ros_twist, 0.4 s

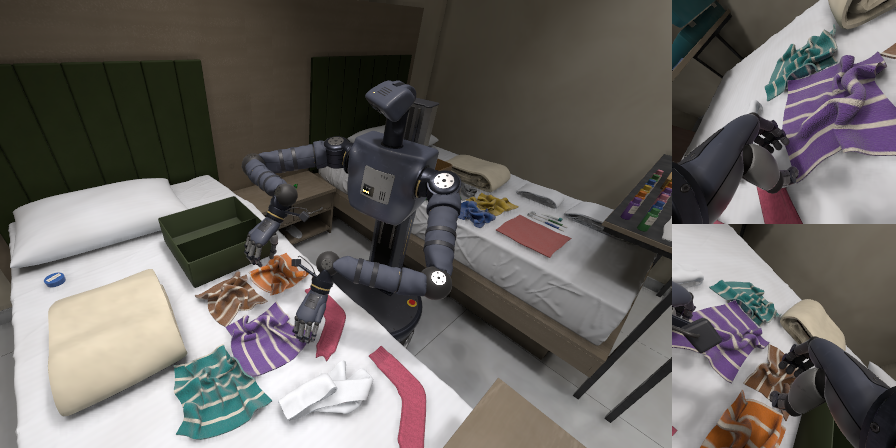R 538 -145 748, 3 0 -100, 100 -5 3, 36, tips 15 21 124, 21 72 125, 4 72 125, -12 73 122, -28 75 109. L 584 74 621, 0 1 -100, -98 -20 0, 36, tips 15 -22 124, 21 -72 125, 4 -72 125, -13 -73 122, -28 -75 110. Base. Camera 1055 478 1437, -68 -47 -56, -60 79 7

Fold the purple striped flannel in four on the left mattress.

right_twist: {linear: {x: 0.007, y: -0.003, z: -0.015}, angular: {x: 0.00, y: 0.07, z: 0.00}}
right_gripper: {position: 0.036}
right_thumb: {thumb_x: 0.000, thumb_y: 0.000, thumb_z: 0.000}
right_index: {index_x: 0.000, index_y: 0.000, index_z: 0.000}
right_middle: {middle_x: 0.000, middle_y: 0.000, middle_z: 0.000}
right_ring: {ring_x: 0.000, ring_y: 0.000, ring_z: 0.000}
right_little: {little_x: 0.000, little_y: 0.000, little_z: 0.000}
left_twist: {linear: {x: 0.000, y: -0.001, z: -0.049}, angular: {x: 0.00, y: 0.00, z: 0.00}}
left_gripper: {position: 0.036}
left_thumb: {thumb_x: 0.000, thumb_y: 0.000, thumb_z: 0.000}
left_index: {index_x: 0.000, index_y: 0.000, index_z: 0.000}
left_middle: {middle_x: 0.000, middle_y: 0.000, middle_z: 0.000}
left_ring: {ring_x: 0.000, ring_y: 0.000, ring_z: 0.000}
left_little: {little_x: 0.000, little_y: 0.000, little_z: 0.000}
cmd_vel: {linear: {x: 0.000, y: 0.000}, angular: {z: 0.000}}
